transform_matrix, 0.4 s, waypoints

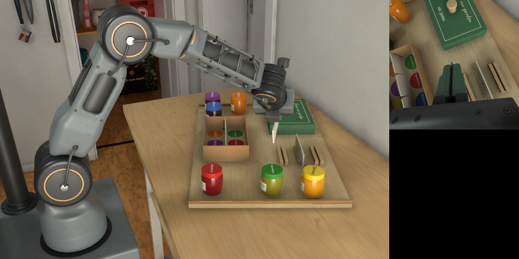R 614 82 131, 47 54 -70, 80 -60 7, 2. Camera 77 -798 613, 29 84 -46, 94 -35 -4
matrix: 0.383 0.797 0.467 0.614 0.587 -0.601 0.543 0.082 0.713 0.066 -0.698 0.131; gripper: 0.002

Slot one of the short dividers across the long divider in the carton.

matrix: 0.556 0.464 0.690 0.587 0.309 -0.886 0.347 0.098 0.772 0.020 -0.635 0.135; gripper: 0.000
